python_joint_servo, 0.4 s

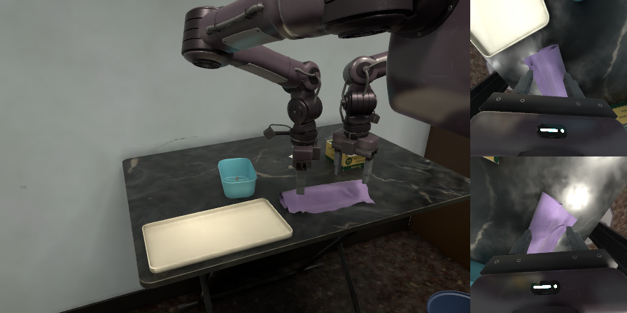R joints 70 25 -100 93 -73 -19 40, 412 -73 818, 0 -1 -100, -90 -45 1, 72. L joints 76 25 -108 93 -67 -14 38, 424 81 818, 0 0 -100, 87 -50 -1, 62. Torso joints 786. Base. Camera -281 505 1272, 86 -29 -42, -33 -94 -3
right.servo_j([1.222, 0.435, -1.741, 1.624, -1.275, -0.335, 0.706])
right.gripper.move(0.072)
left.servo_j([1.329, 0.428, -1.877, 1.618, -1.176, -0.239, 0.656])
left.gripper.move(0.062)
torso.move(0.786)
base.move(0.000, 0.000, 0.000)

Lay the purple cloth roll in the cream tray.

right.servo_j([1.242, 0.405, -1.754, 1.587, -1.266, -0.304, 1.001])
left.servo_j([1.297, 0.422, -1.821, 1.583, -1.211, -0.253, 0.926])
